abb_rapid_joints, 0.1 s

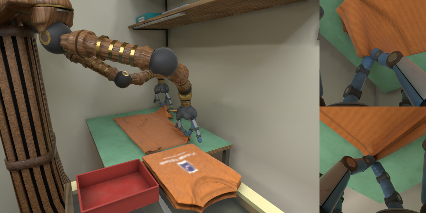R joints 44 79 -113 91 73 -65 52, 718 -246 879, 8 0 -100, 100 3 8, 0, tips 0 -9 180, 126 0 173, 0 10 180, -115 0 177. L joints -34 57 72 75 -51 -93 -23, 803 261 926, 6 0 -100, -98 -17 -6, 0, tips 0 9 181, 115 0 177, 0 -10 180, -123 0 175. Torso joints 452. Base. Camera 88 -1196 1377, 41 87 -28, 90 -43 -3
T_ROB_R: MoveAbsJ [43.8,78.9,-112.7,90.7,73.3,-65.0,51.7], vmax, fine, tool0;
T_ROB_R: g_MoveTo 0.0;
T_ROB_R: Set_thumb [0.0,-8.7,180.1];
T_ROB_R: Set_index [126.0,0.0,173.0];
T_ROB_R: Set_middle [0.0,10.3,180.0];
T_ROB_R: Set_ring [-115.2,0.0,177.1];
T_ROB_L: MoveAbsJ [-33.9,56.7,72.1,74.7,-51.3,-92.9,-23.5], vmax, fine, tool0;
T_ROB_L: g_MoveTo 0.0;
T_ROB_L: Set_thumb [0.0,8.5,181.1];
T_ROB_L: Set_index [115.3,0.0,177.0];
T_ROB_L: Set_middle [-0.1,-9.5,180.4];
T_ROB_L: Set_ring [-122.8,0.1,174.9];
Set_torso [451.5];
Set_base [0.0,0.0,0.0];

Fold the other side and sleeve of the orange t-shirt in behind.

T_ROB_R: MoveAbsJ [45.3,79.3,-113.4,94.1,70.1,-63.9,54.8], vmax, fine, tool0;
T_ROB_R: Set_thumb [0.0,10.2,168.5];
T_ROB_R: Set_index [128.7,0.0,171.2];
T_ROB_R: Set_middle [0.0,-15.8,162.6];
T_ROB_R: Set_ring [-115.0,0.0,177.3];
T_ROB_L: MoveAbsJ [-37.1,56.5,73.6,81.2,-51.3,-94.8,-26.3], vmax, fine, tool0;
T_ROB_L: g_MoveTo 0.1;
T_ROB_L: Set_thumb [0.0,-12.2,168.5];
T_ROB_L: Set_index [115.1,0.0,177.1];
T_ROB_L: Set_middle [0.0,17.1,163.2];
T_ROB_L: Set_ring [-128.8,0.0,170.4];
Set_base [0.2,0.2,0.0];
